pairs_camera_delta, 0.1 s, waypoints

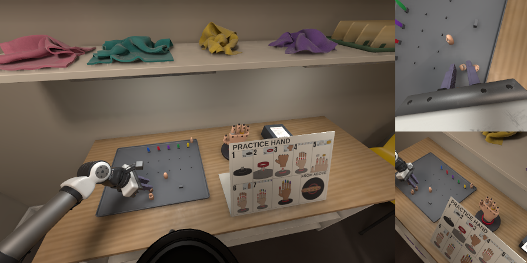R -210 221 597, 42 45 79, 57 54 -61, 25. Base. Camera 629, 0 -74 -67

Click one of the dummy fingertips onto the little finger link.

position x=+2 y=+24 z=+21 rotation rx=+0.0 ry=-1.0 rz=-0.9 | base forward=+0 left=+0 turn_left=+0.0
